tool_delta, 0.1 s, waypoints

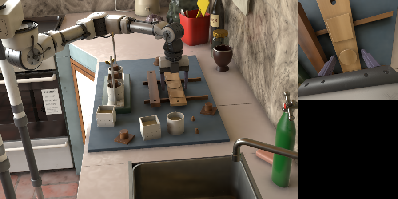R 60 731 1454, 0 100 0, 100 0 5, 78. Base. Camera 767, -3 48 88, 100 6 0

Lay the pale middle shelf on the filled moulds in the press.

R500500501500500499473 B499500500
